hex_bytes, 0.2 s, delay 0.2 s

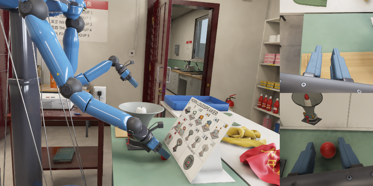R 141 464 960, 68 68 27, 37 0 -93, 48. L -15 217 1477, 71 70 6, -2 11 -99, 22. Base. Camera 493, 1 18 98, 100 -5 0

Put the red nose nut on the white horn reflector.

7FA7FF8038008008007D6800800800800800800C52800800800
